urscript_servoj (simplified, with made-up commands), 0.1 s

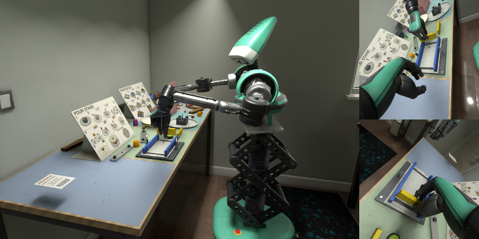R joints 87 10 -84 71 95 -57 -28, 523 133 93, 0 0 -100, 10 99 0, 7, tips 15 33 124, 24 55 125, 6 55 125, -10 42 56, -22 42 51. L joints 44 82 -27 90 115 -79 -56, 471 413 172, -1 -1 -100, -50 87 0, 22, tips 15 -28 125, 23 -66 125, 6 -65 126, -10 -40 66, -21 -39 60. Torso joints 241. Base. Camera 242 1416 546, 15 -95 -29, -99 -16 0
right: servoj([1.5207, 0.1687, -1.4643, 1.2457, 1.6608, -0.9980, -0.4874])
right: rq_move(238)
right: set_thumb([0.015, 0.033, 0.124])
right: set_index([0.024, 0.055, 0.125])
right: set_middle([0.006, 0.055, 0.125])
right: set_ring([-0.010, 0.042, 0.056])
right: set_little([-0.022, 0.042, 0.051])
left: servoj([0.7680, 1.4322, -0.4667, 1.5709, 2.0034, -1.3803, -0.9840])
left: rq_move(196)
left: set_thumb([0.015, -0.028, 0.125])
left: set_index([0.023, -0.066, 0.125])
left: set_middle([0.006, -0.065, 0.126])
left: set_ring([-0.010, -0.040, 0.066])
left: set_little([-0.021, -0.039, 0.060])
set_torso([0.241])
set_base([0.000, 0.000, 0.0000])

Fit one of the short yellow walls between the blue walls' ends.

right: servoj([1.5215, 0.1757, -1.4692, 1.2605, 1.6491, -0.9879, -0.4751])
right: rq_move(255)
right: set_thumb([0.016, 0.047, 0.120])
right: set_index([0.022, 0.048, 0.123])
right: set_middle([0.006, 0.047, 0.121])
right: set_ring([-0.010, 0.043, 0.056])
right: set_little([-0.021, 0.042, 0.051])
left: servoj([0.7678, 1.4329, -0.4666, 1.5718, 2.0037, -1.3797, -0.9836])
left: rq_move(195)
left: set_index([0.023, -0.066, 0.126])
left: set_ring([-0.010, -0.040, 0.065])
set_base([0.000, 0.000, -0.0002])
